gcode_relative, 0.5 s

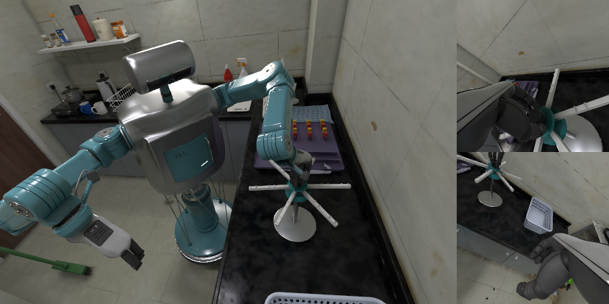R 489 -309 312, -24 -9 -97, 84 47 -26, 52, tips 15 14 124, 21 80 125, 4 80 125. L 559 196 254, 0 0 -100, 19 -98 1, 28, tips 15 -26 124, 24 -69 125, 7 -69 126. Base. Camera 856 -187 766, -69 36 -62, 56 82 -14

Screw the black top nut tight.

T1 G91 G1 X0.0 Y0.0 Z0.0 A0.0 B0.0 C0.0 S51.9
T2 G91 G1 X-0.1 Y0.3 Z-0.3 A0.1 B0.1 C-38.9 S10.7
T2 M100 (thumb) 0.2 -6.8 -1.7
T2 M100 (index) -0.7 3.5 -0.5
T2 M100 (middle) 0.0 3.6 -1.6
